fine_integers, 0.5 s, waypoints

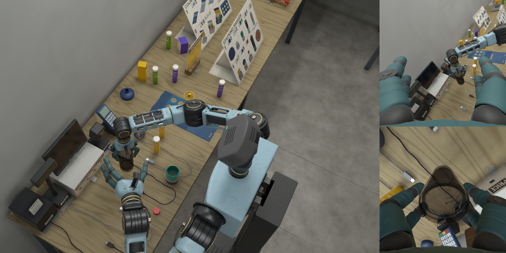R 558 -33 149, 0 0 -100, 69 72 0, 59, tips 20 -36 130, 19 39 131, -19 37 131, -19 -33 131. L 379 191 574, 64 -71 -29, -76 -55 -35, 112, tips 19 66 131, 19 -66 131, -19 -66 131, -19 66 131. Base. Camera -11 645 1737, 20 -51 -84, -88 -48 7
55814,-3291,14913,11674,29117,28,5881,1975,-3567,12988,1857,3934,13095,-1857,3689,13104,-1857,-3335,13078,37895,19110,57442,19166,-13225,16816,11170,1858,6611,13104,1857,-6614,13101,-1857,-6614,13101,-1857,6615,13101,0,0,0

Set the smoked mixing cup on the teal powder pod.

47339,-2616,20793,-4859,31056,2,4431,1868,-105,11867,1857,-1360,10797,-1857,-1380,10827,-1857,1629,10612,37868,19061,57458,19172,-13237,16824,11170,1858,6612,13103,1857,-6616,13100,-1857,-6616,13100,-1857,6616,13100,2,1,1
